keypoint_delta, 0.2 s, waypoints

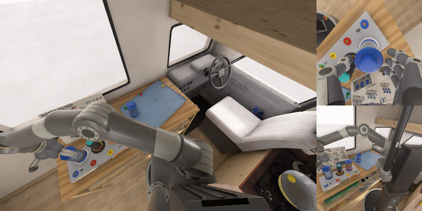R -567 707 111, 0 100 0, -99 0 17, 94, tips 0 -59 176, 30 58 178, 0 58 178, -30 57 178. Base. Camera 898, 0 84 55, 100 0 0

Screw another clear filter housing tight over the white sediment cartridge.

R501500500497500547501500453t500500500i500500500m500500500r500500500 B500500500
